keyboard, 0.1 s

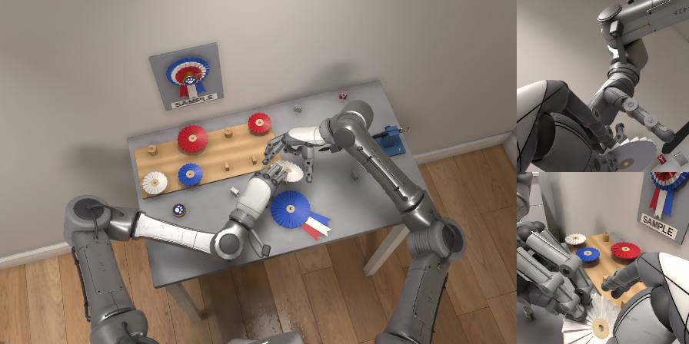R 68 1209 568, -26 85 -47, -87 0 50, 104, tips 9 -10 133, 25 112 135, 7 112 135, -11 44 71. L 45 1194 541, 42 55 72, -27 83 -48, 1, tips 17 -41 134, 26 -58 136, 7 -58 135, -11 -47 60. Base. Camera 1328, -1 91 42, 100 1 0

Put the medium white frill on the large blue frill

R> x2 thumb 1 4 1 index 0 -2 0 middle 0 -2 0 L> x1
